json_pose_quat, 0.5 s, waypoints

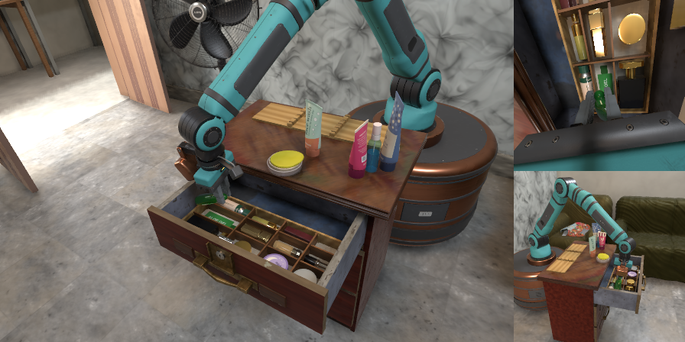R 888 -58 576, -13 -5 -99, 92 36 -14, 19. Camera 1217 555 1152, -47 -65 -59, -77 63 -8
{"arm": {"position": [0.888, -0.058, 0.576], "rotation": [0.039, -0.564, -0.823, 0.058], "gripper": 0.019}}

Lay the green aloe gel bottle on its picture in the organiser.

{"arm": {"position": [0.889, -0.059, 0.533], "rotation": [0.039, -0.566, -0.821, 0.059], "gripper": 0.014}}
